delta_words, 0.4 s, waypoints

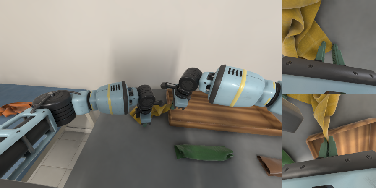R 170 427 383, -8 97 22, 12 -21 97, 2. L 18 501 332, 0 100 5, 8 5 -100, 19. Base. Head 7 41. Camera 514, 0 66 75, 100 0 0

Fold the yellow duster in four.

R right 0 tipaway 0 open 1 L left 1 down 3 away 1 tipaway 1 ccw 1 close 10 B500500500
